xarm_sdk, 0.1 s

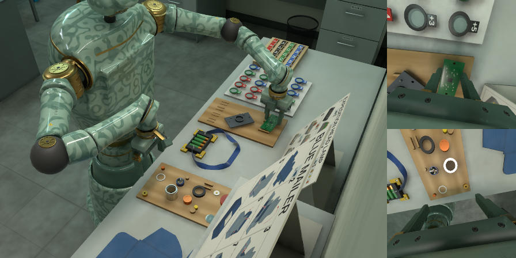R 349 -214 130, -1 0 -100, 1 -100 0, 110. L 592 273 29, 0 0 -100, 99 -12 0, 45. Base. Camera 898 -881 1049, -37 63 -68, 87 49 -2
right.set_servo_cartesian([349.4, -214.0, 129.7, 179.9, 0.4, 0.4])
right.set_gripper_position(850)
left.set_servo_cartesian([592.5, 272.7, 29.5, -180.0, -0.3, 83.2])
left.set_gripper_position(346)
base.move(0.0, 0.0, 0.0)

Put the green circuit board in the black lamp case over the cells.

left.set_servo_cartesian([590.9, 271.9, 33.9, -180.0, -0.3, 83.2])
left.set_gripper_position(273)
base.move(0.1, 0.2, 0.0)
